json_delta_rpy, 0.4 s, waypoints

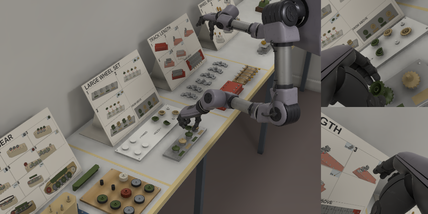R 759 -148 239, 34 -5 -94, 94 -6 34, 96, tips 15 -12 123, 26 105 124, 5 106 125, -16 106 122, -40 102 103. L 329 361 69, 4 1 -100, -94 -33 -4, 27, tips 15 -26 124, 22 -68 125, 5 -69 125, -12 -43 56, -28 -39 51. Base. Camera -899 1566 1274, 64 -54 -54, -64 -77 1

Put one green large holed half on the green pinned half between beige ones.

{"right": {"position": {"x": 0.2, "y": -0.5, "z": 0.7}, "rotation": {"roll": 0.1, "pitch": 0.0, "yaw": 0.0}}, "left": {"position": {"x": 0.0, "y": 0.0, "z": -4.0}, "rotation": {"roll": 0.1, "pitch": 0.3, "yaw": -0.7}, "grip": 0.14, "thumb": {"thumb_x": 1.0, "thumb_y": -11.9, "thumb_z": -3.0}, "index": {"index_x": 0.0, "index_y": 5.6, "index_z": -1.1}, "middle": {"middle_x": 0.0, "middle_y": 6.7, "middle_z": -2.0}, "ring": {"ring_x": 0.1, "ring_y": 0.0, "ring_z": -0.1}, "little": {"little_x": 0.2, "little_y": -0.1, "little_z": -0.1}}, "base": {"forward": 0.0, "left": 0.4, "turn_left": 0.0}}
